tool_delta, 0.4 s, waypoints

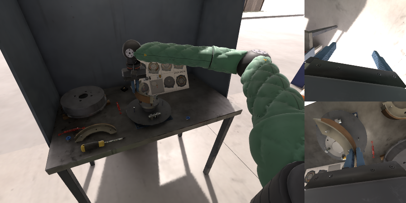R -87 409 663, 1 100 0, -94 1 -35, 8. L -700 311 77, 0 100 0, -88 0 -48, 110. Base. Head -29 36. Camera 1407, 0 59 81, 100 -1 0

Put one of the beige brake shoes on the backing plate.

R504534565499500498492 L500499500500500500500 B500500500 E501500
